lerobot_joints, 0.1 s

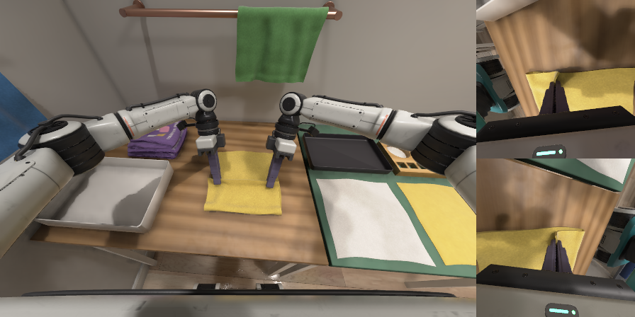R joints 80 26 -93 74 109 -90 -38, 434 -108 809, -42 17 -89, -90 6 44, 3. L joints 77 16 -86 64 102 -98 -44, 446 72 809, -44 -11 -89, 90 -7 -43, 3. Torso joints 316. Base. Head 0 50. Camera 147 0 1280, 64 0 -77, 0 -100 0
{"right_j1.pos": 80.4, "right_j2.pos": 26.2, "right_j3.pos": -93.3, "right_j4.pos": 74.0, "right_j5.pos": 109.2, "right_j6.pos": -90.1, "right_j7.pos": -37.7, "right_grip.pos": 2, "left_j1.pos": 76.5, "left_j2.pos": 16.1, "left_j3.pos": -85.6, "left_j4.pos": 64.0, "left_j5.pos": 101.8, "left_j6.pos": -97.7, "left_j7.pos": -44.1, "left_grip.pos": 2, "t1.pos": 315.9, "forward.pos": 0.0, "left.pos": 0.0, "turn_left.pos": 0.0, "pan.pos": 0.1, "tilt.pos": 50.0}

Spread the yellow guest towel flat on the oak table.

{"right_j1.pos": 80.5, "right_j2.pos": 26.2, "right_j3.pos": -93.2, "right_j4.pos": 74.0, "right_j5.pos": 109.3, "right_j6.pos": -90.3, "right_j7.pos": -37.6, "right_grip.pos": 15, "left_j1.pos": 76.6, "left_j2.pos": 15.7, "left_j3.pos": -85.5, "left_j4.pos": 62.9, "left_j5.pos": 102.0, "left_j6.pos": -98.3, "left_j7.pos": -44.7, "left_grip.pos": 16, "t1.pos": 315.9, "forward.pos": 0.0, "left.pos": 0.1, "turn_left.pos": 0.0, "pan.pos": 0.1, "tilt.pos": 49.9}
